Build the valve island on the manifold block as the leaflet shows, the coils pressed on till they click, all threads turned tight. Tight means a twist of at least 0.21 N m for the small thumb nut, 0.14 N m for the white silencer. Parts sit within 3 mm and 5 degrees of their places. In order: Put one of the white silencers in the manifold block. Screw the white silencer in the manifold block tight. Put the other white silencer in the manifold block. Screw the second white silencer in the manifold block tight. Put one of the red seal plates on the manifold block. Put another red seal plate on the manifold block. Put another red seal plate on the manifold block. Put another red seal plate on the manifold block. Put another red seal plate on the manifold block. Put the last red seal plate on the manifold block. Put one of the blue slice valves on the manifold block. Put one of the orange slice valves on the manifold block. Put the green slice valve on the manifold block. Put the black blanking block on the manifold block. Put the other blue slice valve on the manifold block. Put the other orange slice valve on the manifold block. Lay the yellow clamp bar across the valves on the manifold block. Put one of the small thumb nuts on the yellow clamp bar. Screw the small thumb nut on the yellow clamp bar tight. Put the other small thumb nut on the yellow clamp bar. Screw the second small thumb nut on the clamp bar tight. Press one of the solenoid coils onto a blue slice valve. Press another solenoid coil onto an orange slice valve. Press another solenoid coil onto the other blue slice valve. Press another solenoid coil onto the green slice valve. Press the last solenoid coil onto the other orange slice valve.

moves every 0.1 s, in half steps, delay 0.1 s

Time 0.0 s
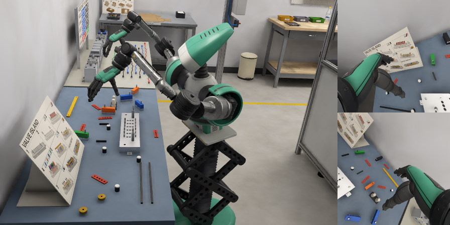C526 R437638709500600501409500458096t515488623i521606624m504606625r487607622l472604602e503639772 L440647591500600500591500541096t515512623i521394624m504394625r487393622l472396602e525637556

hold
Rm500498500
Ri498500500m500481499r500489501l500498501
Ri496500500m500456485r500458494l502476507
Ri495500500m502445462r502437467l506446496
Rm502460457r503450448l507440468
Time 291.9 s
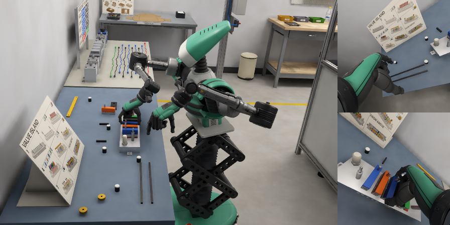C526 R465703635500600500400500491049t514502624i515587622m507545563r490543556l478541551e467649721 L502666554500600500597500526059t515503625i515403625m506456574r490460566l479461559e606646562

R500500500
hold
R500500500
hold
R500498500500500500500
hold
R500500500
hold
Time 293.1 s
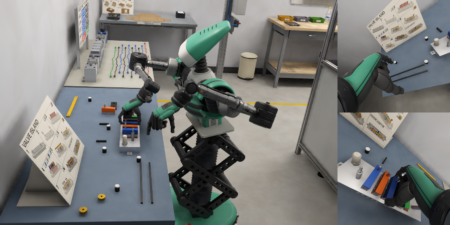C526 R465704635501600500400501491050t514501624i514588622m507545563r490543556l478541551e467649721 L502667554500600500597500526059t515503625i515403625m506456574r490460566l479461559e606646562

Rt500498501i500501504
Rt500498500i500501502
Rt500495500i500506501m500499502r500499502l500499501
Ri501506500m500499506r500498504l500499503
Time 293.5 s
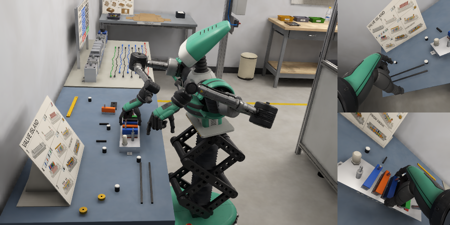C526 R465704635500600500400500491054t514499625i514591625m506545563r490543556l478541551e467650721 L502667554500600500597500526059t515503625i515403625m506456574r490460566l479461559e606646562

Rt501498500m500499508r500499503l501498506
Rm500499507r500499506
Ri500501500m500500505r500499505
Rr500499504l500500503
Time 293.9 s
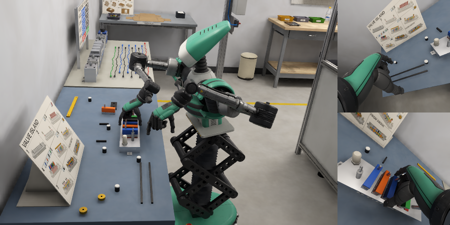C526 R465704635500600500400500491059t515496625i515597625m506543571r490541562l479539556e467650721 L502667554500600500597500526059t515503625i515403625m506456574r490460566l479461559e606646562

Rm500501502r500500502l500500502
Rr500500502l500500502
R500494500
R500478500
R499460501
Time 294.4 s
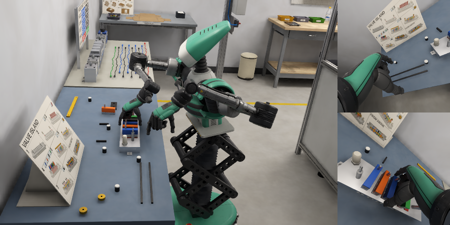C526 R465704635500600500400500491060t515496625i515597625m506544574r490540565l478539559e467649721 L502667554500600500597500526059t515503625i515403625m506456574r490460566l479461559e606646562

R496452507
R491456519
R479474538
R466490558500502500500e499492561
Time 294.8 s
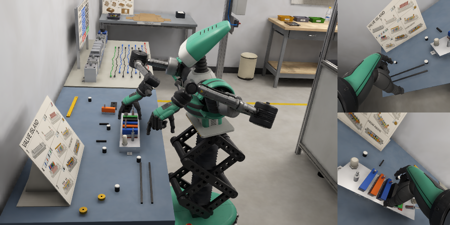C526 R464695637500600500400500491060t515496625i515597625m506544574r490540566l478539559e467646723 L502667554500600500597500526059t515503625i515403625m506456574r490460566l479461559e606646562

R451498580500504500500
R444500595500506500500
R440502599500506500500
R440500599500506500500
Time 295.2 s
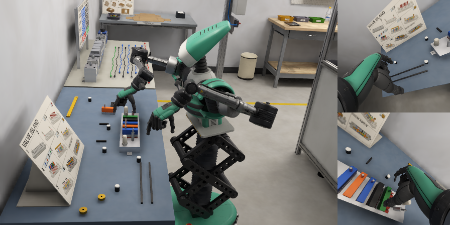C526 R454694653500600500400500493060t515496625i515597625m506544574r490540566l478539559e467647740 L502667554500600500597500526059t515503625i515403625m506456574r490460566l479461559e606646562

R440500599e529508599
R441504598500504500500e534510593
R442514596500506500500e538512586
R444524595500506500500
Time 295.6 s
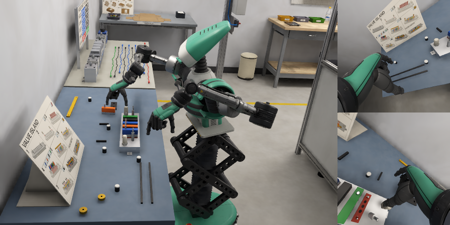C526 R442694674500600500400500496060t515496625i515597625m506544574r490540566l478539559e473649761 L502667554500600500597500526059t515503625i515403625m506456574r490460566l479461559e606646562

R452528583501504501500
R459532568501504501500
R472530545
R483526525500502500500
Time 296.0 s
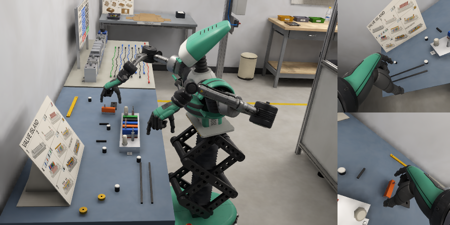C526 R431700692500600500400500500060t515496625i515597625m506544574r490540566l478539559e481653775 L502666554500600500597500526059t515503625i515403625m506456574r490460566l479461559e606646562

R493514510
R499506504
hold
R500500500
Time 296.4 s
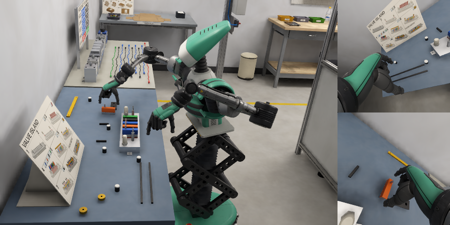C526 R429704695500600500400500500060t515496625i515597625m506544574r490540566l478539559e483655777 L502667554500600500597500526059t515503625i515403625m506456574r490460566l479461559e606646562

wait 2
R500500500i500501500
R497506503t500498500i500502500
R496514504
R496522504t500499500
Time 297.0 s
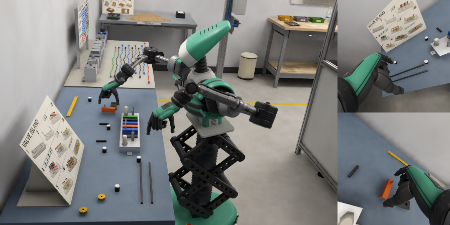C526 R429705696500600500400500501062t515495625i515599625m506544574r490540566l478539559e483655777 L502667554500600500597500526059t515503625i515403625m506456574r490460566l479461559e606646562

R499528501
R500528500
R501526499
R500518500
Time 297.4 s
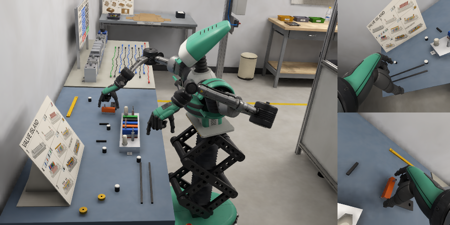C526 R428711696500600500400500501062t515494625i515599625m506544574r490540566l478539559e483657777 L502667554500600500597500526059t515503625i515403625m506456574r490460566l479461559e606646562

R500514500
hold
hold
hold
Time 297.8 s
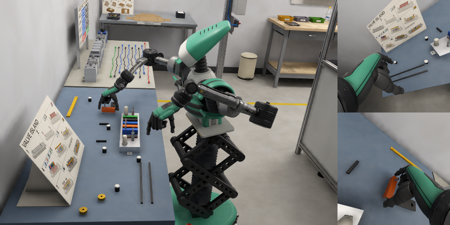C526 R428713696500600500400500501062t515494625i515599625m506544574r490540566l478539559e482659777 L502667554500600500597500526059t515503625i515403625m506456574r490460566l479461559e606646562

R503500500
R506500497
hold
hold
hold
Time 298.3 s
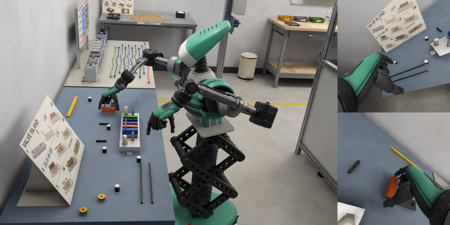C526 R429713695500600500400500500062t515494625i515599625m506544574r490540566l478539559e482659777 L502667554500600500597500526059t515503625i515403625m506456574r490460566l479461559e606646562

Rt500504500i500494500
hold
Rt500504500i500495500
Rt500503500i500494498
Rt500504500i500494497
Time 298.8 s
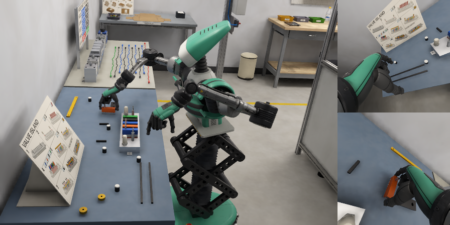C526 R429713695500600500400500501055t515499625i515594625m506544574r490540566l478539559e482659777 L502667554500600500597500526059t515503625i515403625m506456574r490460566l479461559e606646562

Ri500493493
Rt500501500i500497500
Rt500509501i500492503m500500498r500500499l500500499
Rt500516501i501486503m500500497r500500497l501500497
